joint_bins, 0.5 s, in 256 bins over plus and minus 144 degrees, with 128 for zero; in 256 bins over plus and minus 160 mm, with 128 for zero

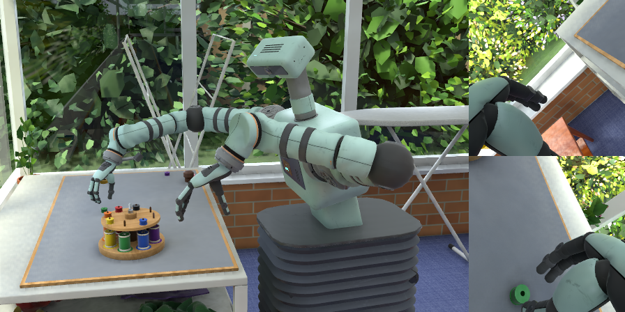R joints 82 68 -66 81 108 -56 9, 661 -259 56, -1 0 -100, 82 57 0, 32, tips 12 17 105, 20 62 105, 5 62 105. L joints -25 103 59 124 110 -82 66, 452 359 212, 0 0 -100, -100 0 0, 81, tips 13 10 103, 18 -89 104, 3 -90 105. Torso joints 141. Base. Camera 651 1472 634, -22 -94 -25, -97 23 0

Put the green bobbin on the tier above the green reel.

126 126 128 127 125 131 127 80 129 132 128 128 125 128 128 125 128 128 128 128 128 128 128 128 255 128 128 128 128 128 128 128 128 128 128 128 128 128
